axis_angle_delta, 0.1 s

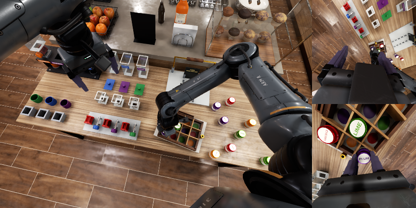R 320 -186 837, 0 0 -100, -97 24 0, 38. L 508 -49 1244, 0 0 -100, 0 -100 0, 94. Base. Camera 207 -36 1604, 32 -24 -91, -60 -80 0

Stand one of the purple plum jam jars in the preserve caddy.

right position: 0.1 0.0 -0.5; rotation: 0.66 -0.75 -0.04 0.1; gripper: 0.0
left position: 0.0 0.0 0.0
base: 0.0 0.0 0.0
